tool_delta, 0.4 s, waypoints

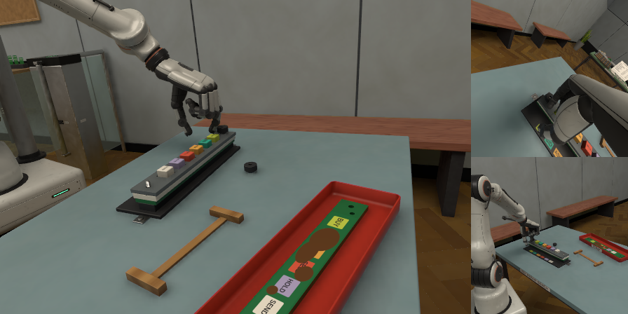R -117 258 879, 0 100 0, 100 0 -3, 26, tips 21 31 177, 22 96 177, 9 61 105, -14 57 94, -31 56 84. Base. Camera 1182, -3 37 93, 100 9 0

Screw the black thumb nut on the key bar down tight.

R515500501500500499503t500500500i500508501m500500500r500500499l500500499 B500500500
